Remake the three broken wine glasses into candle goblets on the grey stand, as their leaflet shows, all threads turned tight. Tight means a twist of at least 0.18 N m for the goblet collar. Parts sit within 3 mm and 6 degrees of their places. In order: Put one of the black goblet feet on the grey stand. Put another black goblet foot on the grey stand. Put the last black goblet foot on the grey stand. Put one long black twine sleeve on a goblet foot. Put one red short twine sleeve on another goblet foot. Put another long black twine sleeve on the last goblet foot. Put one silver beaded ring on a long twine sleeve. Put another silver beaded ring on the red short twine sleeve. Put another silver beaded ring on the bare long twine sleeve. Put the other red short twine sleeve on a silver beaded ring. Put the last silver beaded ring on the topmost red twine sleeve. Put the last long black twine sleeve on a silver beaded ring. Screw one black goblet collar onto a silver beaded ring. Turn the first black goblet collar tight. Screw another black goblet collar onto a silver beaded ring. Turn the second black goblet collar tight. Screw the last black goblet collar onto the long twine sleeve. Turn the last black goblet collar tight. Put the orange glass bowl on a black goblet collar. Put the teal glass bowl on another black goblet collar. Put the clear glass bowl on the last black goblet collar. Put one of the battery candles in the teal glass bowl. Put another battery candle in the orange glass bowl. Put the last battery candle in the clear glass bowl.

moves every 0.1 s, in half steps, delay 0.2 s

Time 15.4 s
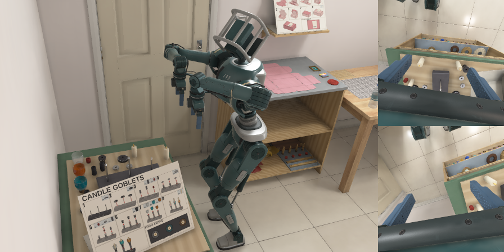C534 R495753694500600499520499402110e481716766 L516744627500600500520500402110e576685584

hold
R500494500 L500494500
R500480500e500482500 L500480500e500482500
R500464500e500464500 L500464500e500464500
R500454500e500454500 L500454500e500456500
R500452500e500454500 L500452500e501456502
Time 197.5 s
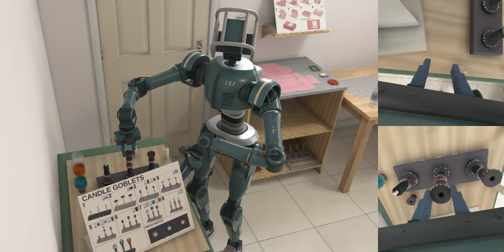C534 R439770594500600500590500543036e442724668 L499786576452587490479500598042e596742555

hold
hold
R500500500500492500500
R500500500500456500500
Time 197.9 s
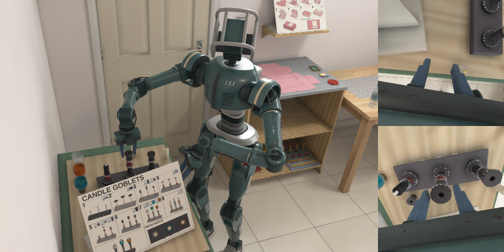C534 R439770594500600500590500543047e442724668 L499786576452587490479500598042e596742555

R500500500500416500500
R500500500502398499500
R500500500502394499500
R500500500499394498500
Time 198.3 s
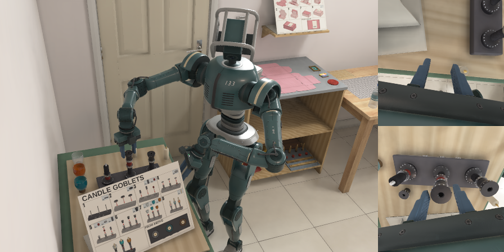C534 R439770594500600500563500577047e442723668 L499786576452587490479500598042e596742555

R500500500499394498500
R500500500500394500500
R500500500500394500500
R500500500500396500500
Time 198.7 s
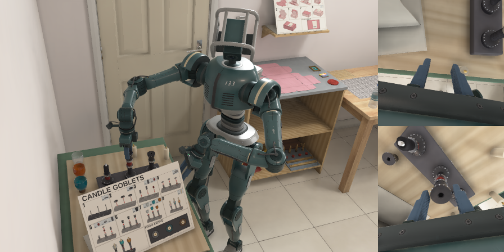C534 R439770594500600500498500600047e442722668 L499786576452587490479500598042e596742555

R500500500502396499500
R500500500502394499500
R500500500499394498500
R500498500499394498500
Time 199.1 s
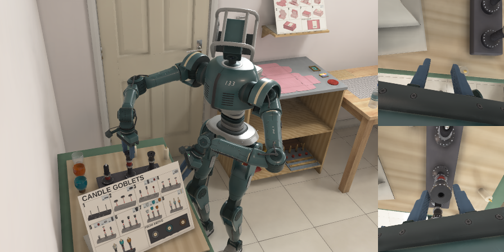C534 R439770594500600500427500568047e442720668 L499786576452587490479500598042e596742555

R500498500499400498500
R500500500500438500500
hold
R500500500500498500500
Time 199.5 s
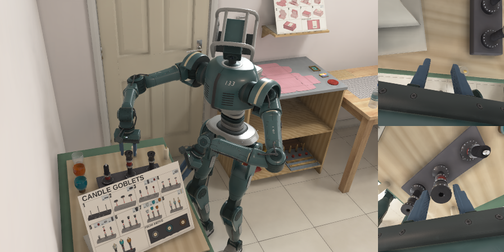C534 R439770594500600500400500496047e442719669 L499786576452587490479500598042e596742555

R500500500500500500484
hold
hold
hold
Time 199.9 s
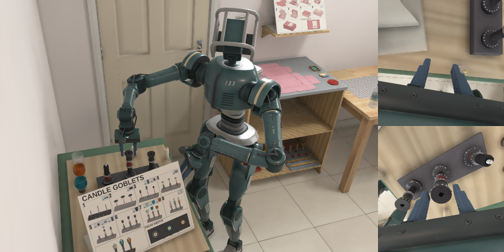C534 R439770594500600500401500487041e441719669 L499786576452587490479500598042e596742555

R500500500500504500500
R500500500500520500500
R500500500500536500490
R500500500500526500500
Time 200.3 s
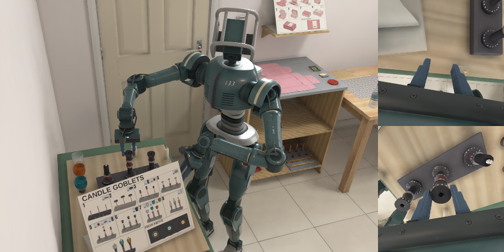C534 R439770594500600500401500488037e441719669 L499786576452587490479500598042e596742555

R500500500500510500500
hold
hold
hold
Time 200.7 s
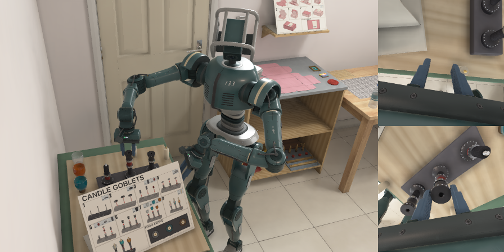C534 R439770594500600500400500504037e442719669 L499786576452587490479500598042e596742555

hold
R500500500500518500500
R500500500500534500500
R500500500500524500500
hold
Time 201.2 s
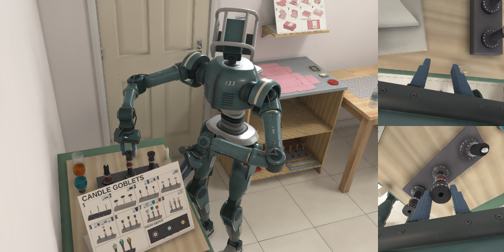C534 R439770594500600500401500513037e442719669 L499786576452587490479500598042e596742555

hold
R500500500500514500500
R500500500500522500500
R500500500500516500500
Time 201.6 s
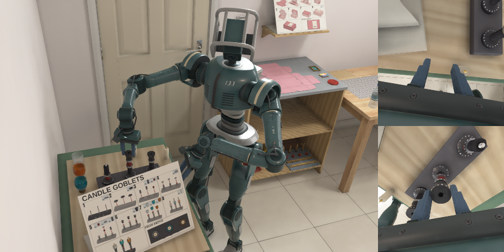C534 R439770594500600500402500521037e442720669 L499786576452587490479500598042e596742555

hold
hold
R500500500500502500514
hold
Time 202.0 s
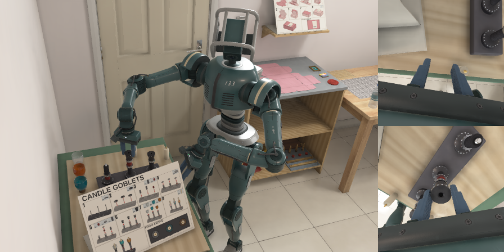C534 R439770594500600500404500529037e442720669 L499786576452587490479500598042e596742555

hold
hold
hold
hold
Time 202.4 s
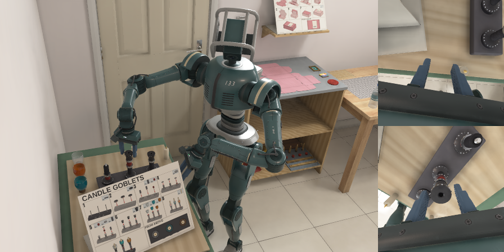C534 R439770594500600500405500530051e442720669 L499786576452587490479500598042e596742555

R499478503
R499458507
R491454522500502500503
R479462539
R461476554500502500500
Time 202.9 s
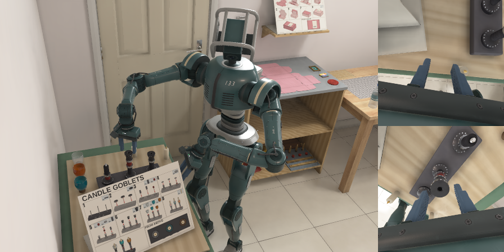C534 R439764595500600500405500530051e441718669 L499786576452587490479500598042e596742555

R448490563500504500500
R439506567502504499500
R435518569502504499500
R433526568500504500500
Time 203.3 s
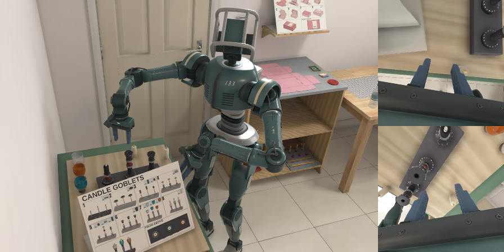C534 R429760607500600499406500533054e437715680 L499786576452587490479500598042e596742555

R432530566500504500500
R433534563500504500500
R432536561500504500500
R436532557500504500500
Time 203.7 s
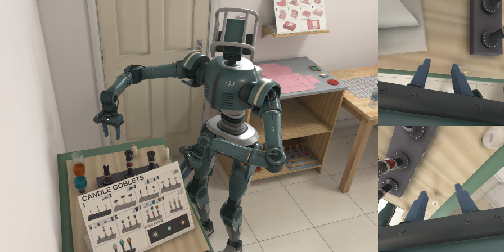C534 R414766622500600500407500536054e434717692 L499786576452587490479500598042e596742555

R445528551500504500500
R460520537
R475512523
R490506511
